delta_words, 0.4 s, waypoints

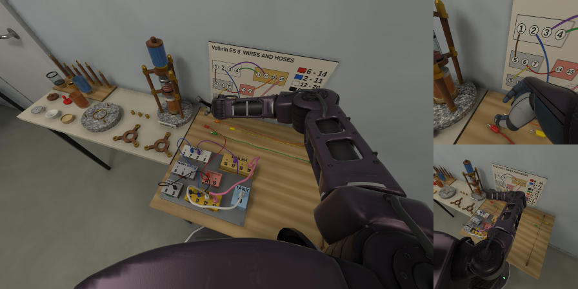R -40 519 513, -49 84 21, 39 0 92, 16, tips 12 20 104, 13 59 105, 5 37 62, -8 34 55, -18 33 50. Base. Head -5 57. Camera 646, 0 84 54, 100 0 0

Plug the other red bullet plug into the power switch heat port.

R left 10 down 93 near 3 tipaway 5 cw 7 tipleft 9 close 1t500500500i500500500m500500499l501500499 B500500500 E499500
